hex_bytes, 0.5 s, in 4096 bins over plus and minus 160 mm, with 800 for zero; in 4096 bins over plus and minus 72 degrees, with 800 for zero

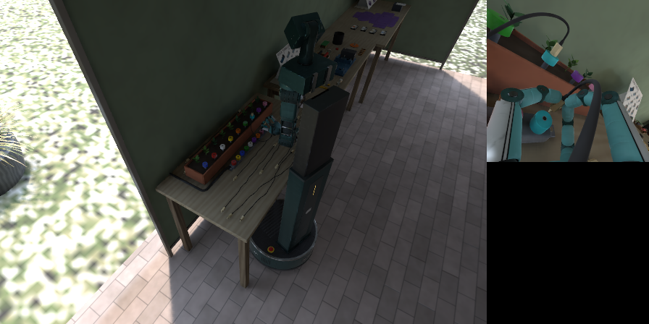R 140 1245 1564, -58 0 82, 80 -18 57, 6, tips 0 -19 137, 4 2 135, -8 5 135. Base. Camera 2154, -1 73 68, 100 1 0

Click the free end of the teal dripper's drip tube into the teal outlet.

7627D27CE7F782F7A2F38800800800800800800800800800800800800
